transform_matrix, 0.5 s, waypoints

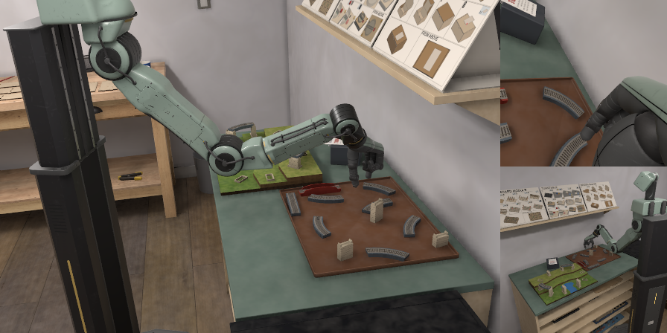R 732 185 128, 0 1 -100, 54 84 1, 30, tips 20 22 149, 20 90 150, 8 53 89, -14 48 80. Base. Camera 744 -1348 876, -21 88 -42, 98 20 -6
matrix: -0.841 0.541 -0.001 0.732 0.540 0.841 0.010 0.185 0.006 0.008 -1.000 0.128; gripper: 0.030; thumb: 0.020 0.022 0.149; index: 0.020 0.090 0.150; middle: 0.008 0.053 0.089; ring: -0.014 0.048 0.080
base: 0.000 0.000 0.000

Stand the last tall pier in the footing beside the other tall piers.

matrix: -0.799 0.602 -0.002 0.777 0.602 0.799 -0.009 0.143 -0.004 -0.008 -1.000 0.099; middle: 0.008 0.053 0.090
